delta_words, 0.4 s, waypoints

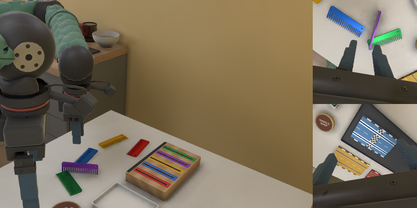R -164 348 410, 0 100 0, 25 0 -97, 110. L -173 500 768, 0 100 0, 1 0 -100, 30. Camera 613, 3 45 89, 100 -8 0

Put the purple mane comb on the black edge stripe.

R right 0 tipaway 0 L left 2 down 19 near 25 tipaway 0
